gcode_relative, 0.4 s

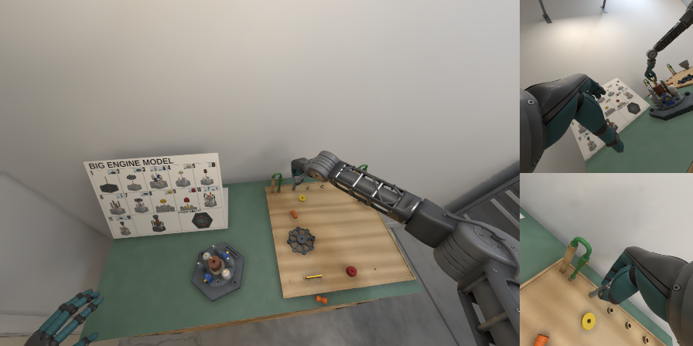R 688 -214 83, 0 0 -100, 98 18 0, 3, tips 15 31 124, 17 54 125, 6 43 72, -10 40 64. L 299 376 150, 64 -42 -64, -55 34 -76, 96, tips 15 12 123, 21 -106 124, 4 -106 125, -13 -107 122. Base. Camera 235 -9 721, 62 -8 -78, -12 -99 0

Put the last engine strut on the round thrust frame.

T1 G91 G1 X-10.1 Y9.0 Z34.4 A0.0 B0.0 C2.8 S0.4
T1 M100 (index) -0.4 -1.4 0.3
T1 M100 (middle) -0.2 0.1 -2.7
T1 M100 (ring) 0.0 0.1 -2.8
